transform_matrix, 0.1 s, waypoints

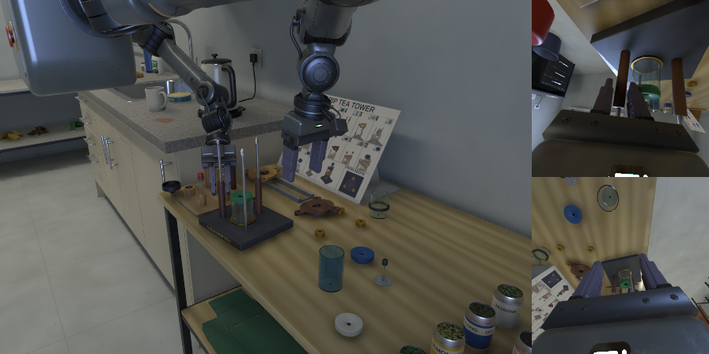R 351 -274 1005, -2 18 -98, -100 -9 0, 64. L 308 25 863, -30 -60 -74, 89 -45 0, 28. Base. Camera -133 -895 1312, 50 78 -38, 84 -55 -2
right matrix: 0.086 -0.996 -0.016 0.351 -0.981 -0.088 0.176 -0.274 -0.177 0.000 -0.984 1.005; gripper: 0.064
left matrix: 0.331 0.894 -0.302 0.308 0.664 -0.448 -0.599 0.025 -0.671 -0.002 -0.741 0.863; gripper: 0.028
base: 0.000 0.000 0.000

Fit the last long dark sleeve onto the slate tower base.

right matrix: 0.086 -0.996 -0.015 0.353 -0.980 -0.088 0.176 -0.271 -0.177 0.000 -0.984 1.004; gripper: 0.043
left matrix: 0.331 0.894 -0.302 0.310 0.663 -0.448 -0.599 0.027 -0.671 -0.002 -0.741 0.867
base: 0.001 0.000 0.000
